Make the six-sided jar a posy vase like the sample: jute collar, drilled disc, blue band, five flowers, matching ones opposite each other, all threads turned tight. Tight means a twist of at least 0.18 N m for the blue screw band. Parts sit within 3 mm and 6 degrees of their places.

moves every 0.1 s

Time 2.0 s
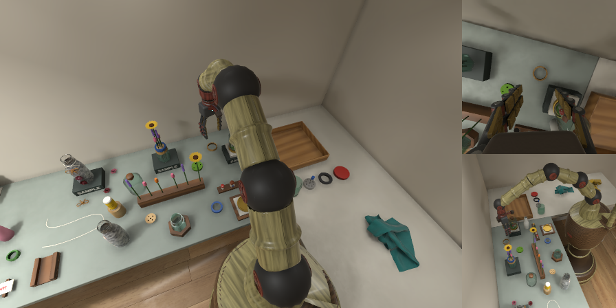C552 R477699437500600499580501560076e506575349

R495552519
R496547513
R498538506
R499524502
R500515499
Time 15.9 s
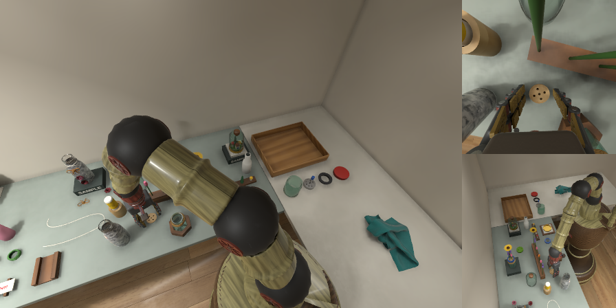C552 R414732335500600500580500560065e464574307

hold
R501498500
hold
hold
hold
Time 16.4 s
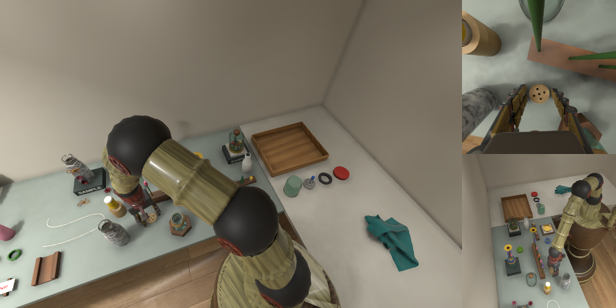C552 R414732335500600500580500560054e464574307

hold
hold
hold
hold
R502487500500500500495
R503474499
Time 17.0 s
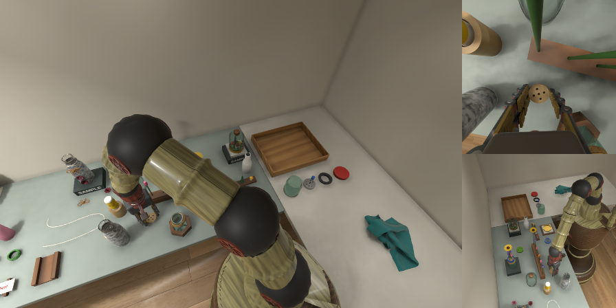C552 R414729335500600500580500560045e465574306

R509461498500498501500
R518458495500495500500
R524458494500489500500
R528462493500484499500
R530465493500482499500
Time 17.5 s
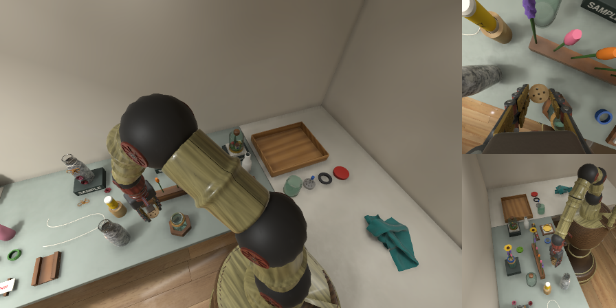C552 R424709333499600501568500573045e478558300

R532468493500481499500
R535470492500481499500
R538474491499481499500
R540481491499482499500
R539491491500483499500
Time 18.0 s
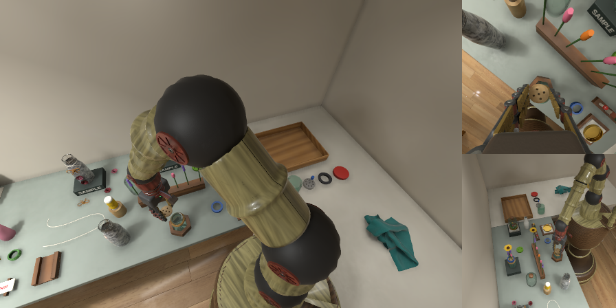C552 R442697329500600500541500591045e495547293

R529503494500487499500
R517512496500491499500
R506514499
R502509500
R501503500
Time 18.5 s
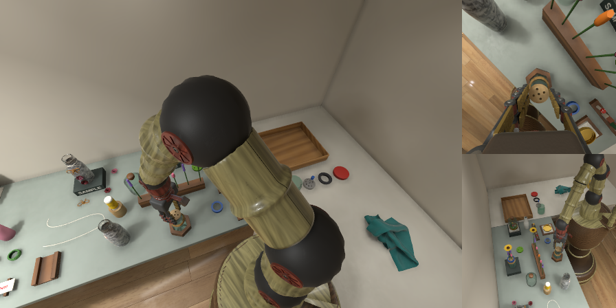C552 R448702328501600500531500595045e497547293

R502500499
hold
hold
R501499500
hold
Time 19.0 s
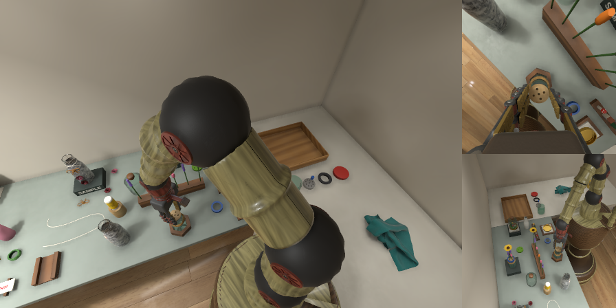C552 R448702328501600500531500595045e496547293

hold
hold
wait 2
R501502500498500495500
R500505501496500489500
R499507502495500486500
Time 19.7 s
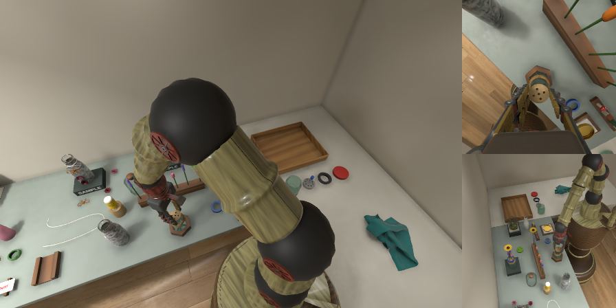C552 R447704328510599497531500595045e492549295

R499507502496500488500
R501506500498500493500
R502504499
R501502499500499500500
R499501500
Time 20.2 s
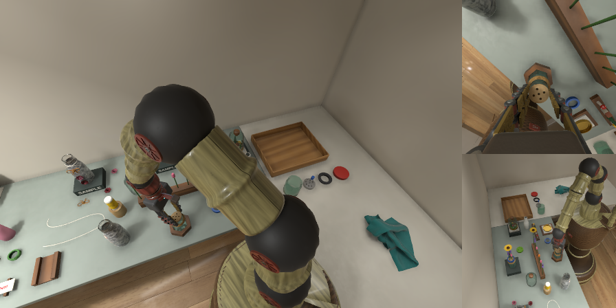C552 R447707328520598494530500595045e485554299

R498500501499496500500
R499500501498492501500
R501500500498491501500
R502500500498491501500
R502499499499491501500
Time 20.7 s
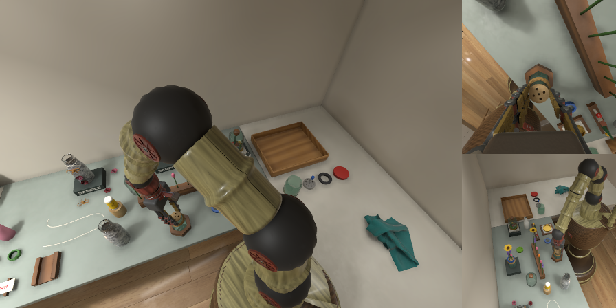C552 R446708328520598493517503598045e484555299

R502499500498490501500
R501499500498490501500
R501499500499491501500
R502499499501492506500
R504500499503492511500
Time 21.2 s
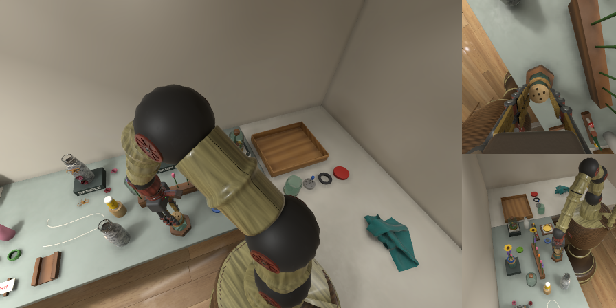C552 R447708328515599496500504600045e486554299

R505499499504493514500
R505500499504494514500
R503500499502496509500
R503500500500498503515
hold
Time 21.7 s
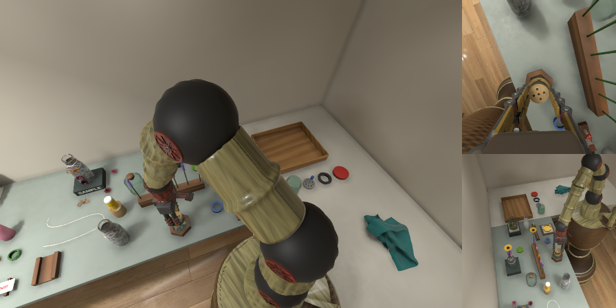C552 R447708328499600500492500600045e493550296

R501500500500500499500
hold
hold
hold
hold
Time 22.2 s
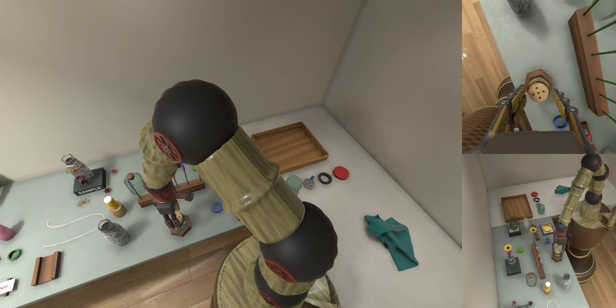C552 R448709328500600500492500600060e493550296

hold
R501494500
R501490500
R501488499
R502490499
R502493500
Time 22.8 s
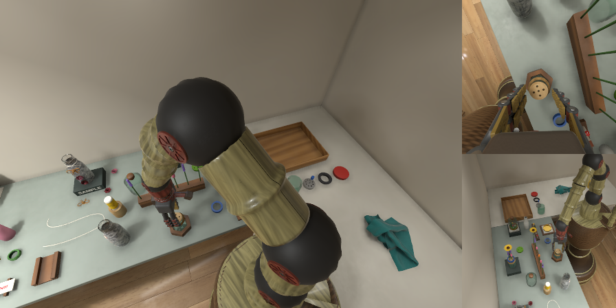C552 R448705328500600500492500600060e495548294

hold
R501499500
hold
hold
hold
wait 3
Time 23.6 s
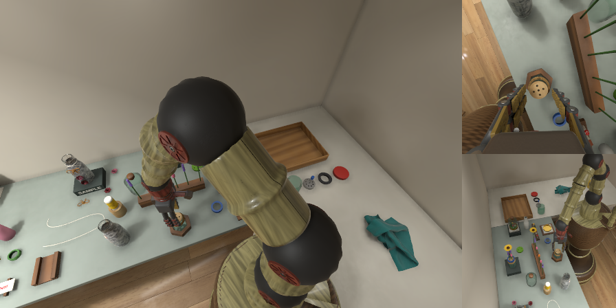C552 R448705328500600500493500600060e495548294

R507489503500498500510
R515482508500495500500
R529485516500492501500
R542496522500490500500
R546506526500489500500
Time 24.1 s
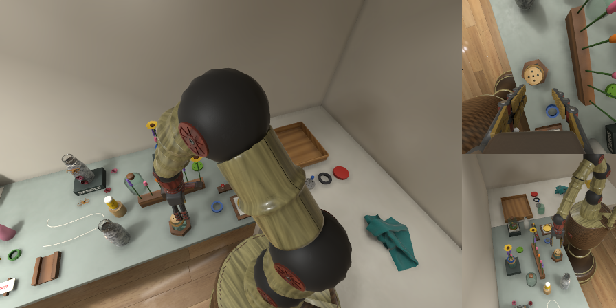C552 R458700334499600500482500598060e503545295

R546514526500488499500
R545520525501488499500
R544523524501489499500
R541526522501489499500
R536527520501490499500
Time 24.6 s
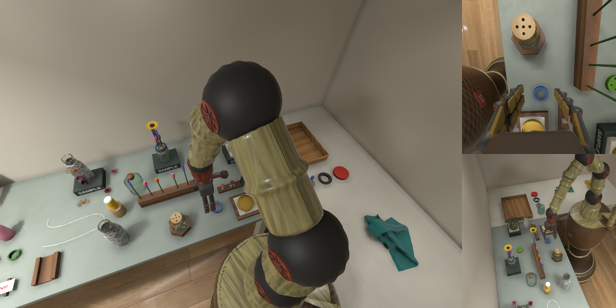C552 R479711347499600499463501593070e508549306

R526526514501492500500
R515522507501495500500
R507515502
R502508500
R500504500
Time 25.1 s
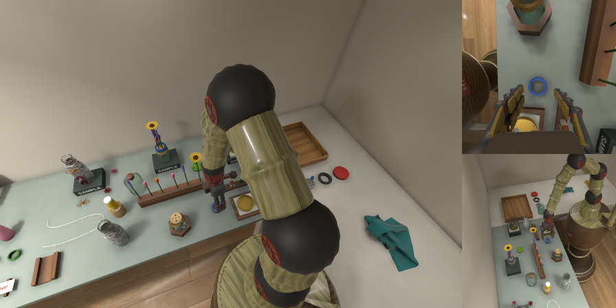C552 R487721350499600499455500589070e507556314

R500502500
hold
hold
hold
R501510498
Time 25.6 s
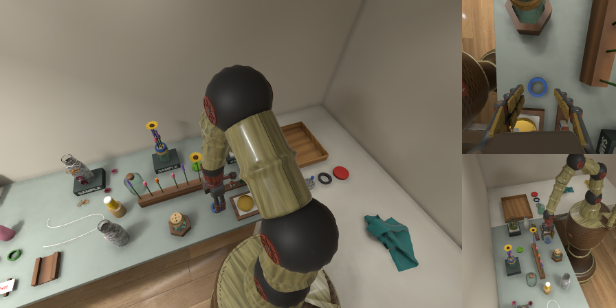C552 R486722351500600500455500589070e507556315

R501521496
R501526496
R500521498
R501511499
hold
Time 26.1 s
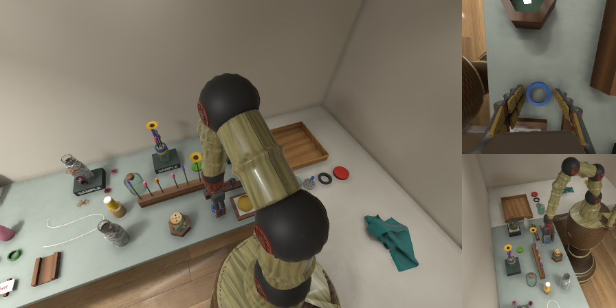C552 R487732349500600500455500589070e503563321

hold
R501499499500500500478
hold
hold
hold
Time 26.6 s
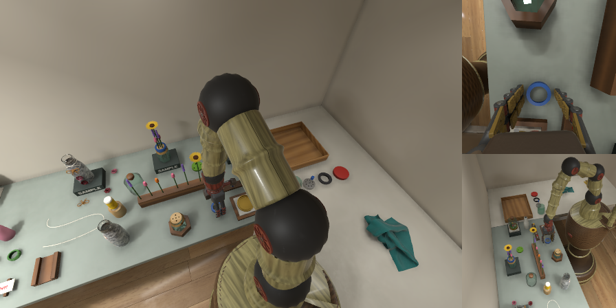C552 R487732349500600500455500589068e503564322

hold
hold
hold
R501500499500500500492
hold
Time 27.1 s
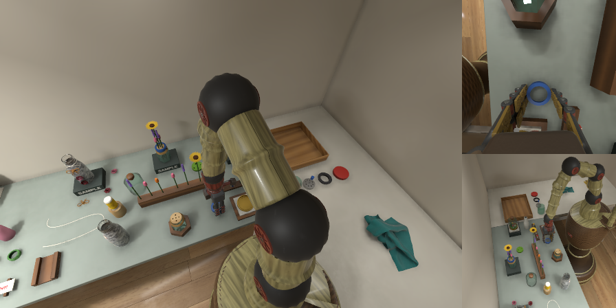C552 R486732350500600500455500589053e502563322

hold
R500488499
R498475498500499500500
R490462494501493500500
R482457488500486500500
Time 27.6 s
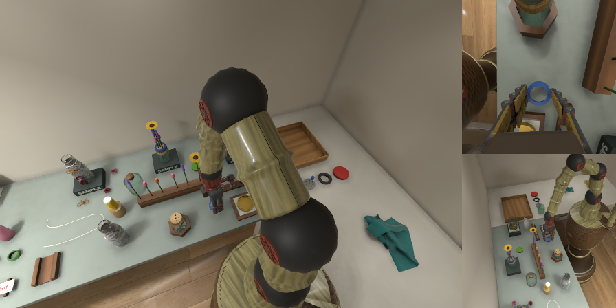C552 R484722348500600501450499586052e505557315

R473457484500473500500
R468461482499462500500
R464465480499455500500
R462468479499454500500
R460471477499454500500
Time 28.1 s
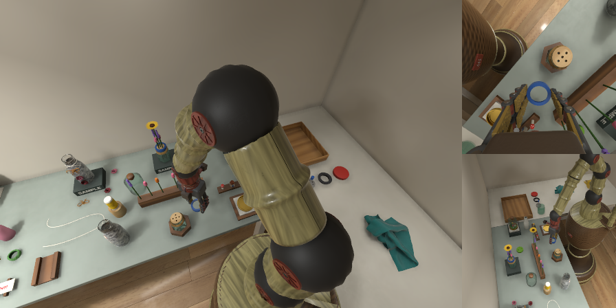C552 R466703338501600501406501534052e505546298

R459476476499455501500
R458484476499456501500
R461494477499460501500
R472506484499470501500
R484513491499481501500
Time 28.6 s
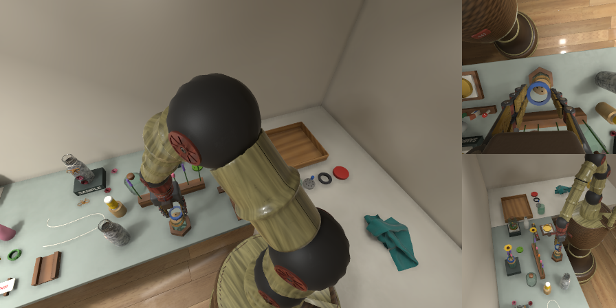C552 R449700328501600501405501469052e499545292

R495513497499490501500
R500508499
R502504499
R501501499
hold
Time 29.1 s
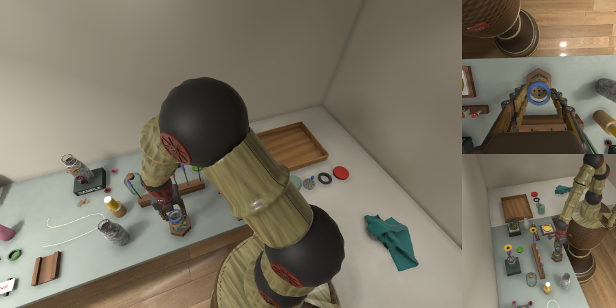C552 R447704328500600500407500464052e496548293

hold
R501499500
hold
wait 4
R500500501496500495500
R499502502493500491500
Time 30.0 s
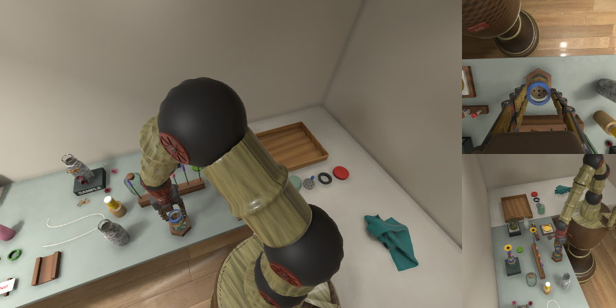C552 R447704328502600499407501464052e494549295

R497504503491500488500
R498504503492500489500
R499503501495500493500
R502504499
R504502498
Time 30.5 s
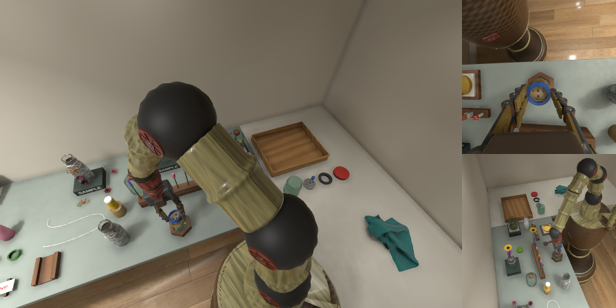C552 R447707328517598488408512463052e486554301

R505501498500499501500
R503500499499496501500
R502500499499493501500
R501500500498491501500
R501499499498491501500
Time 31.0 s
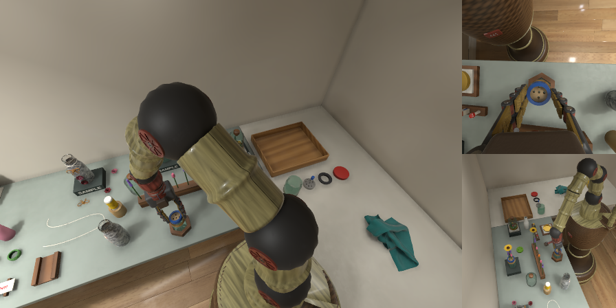C552 R447708328517598488411510455052e485555301

R501499499498490501500
R501499499499490502500
R502500500499491502500
R502499500499492502500
R503499499502495505500
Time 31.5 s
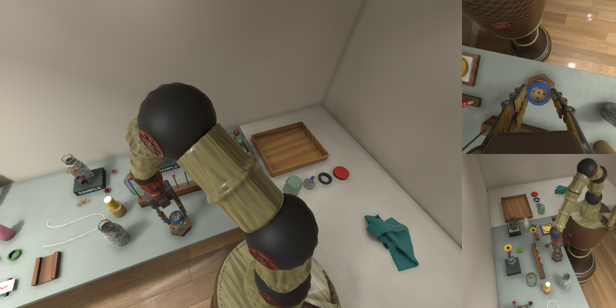C552 R447708328516598488419506441052e485555301

R503499498507498509500
R504499498509500512500
R504499498508500511500
R503501499505500507500
R500502501
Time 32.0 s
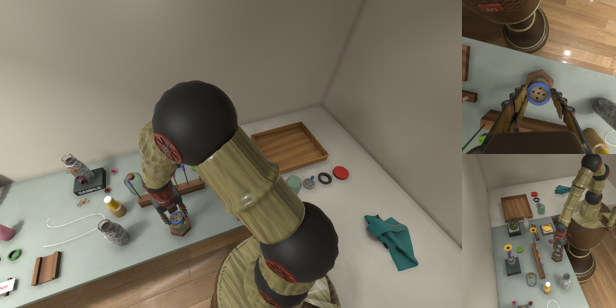C552 R447709328500600500420500440052e492551296

R500502501
hold
hold
R501501500500521500500
R501501500500543500500
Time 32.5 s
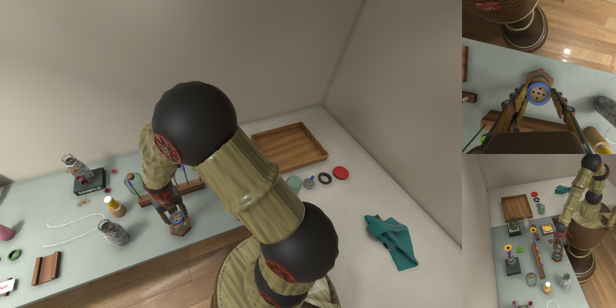C552 R447709328500600500415500448052e492551296

R501501500500554500500
R501501500500554500500
R501501500500554500500
R501501500500555500500
R501501501500555501500
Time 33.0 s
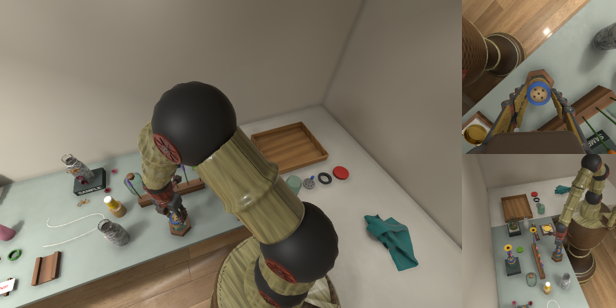C552 R447709328500600500408500540052e492551296

R501501501500555501500
R502501501500554500500
R502501500500554500500
R502500500500555500500
R502500500500555500500
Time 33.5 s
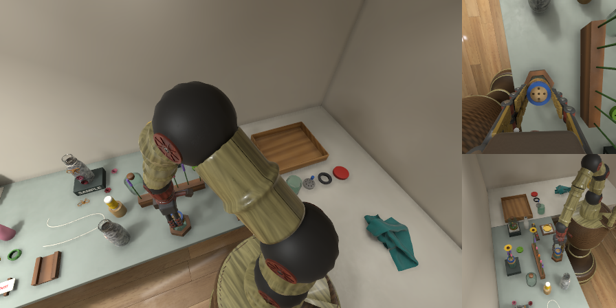C552 R448709328500600500480500598052e492551296

R502500500500554500500
R502500500500554500500
R502500500500555500500
R502500499500555500500
R502500499500555500500
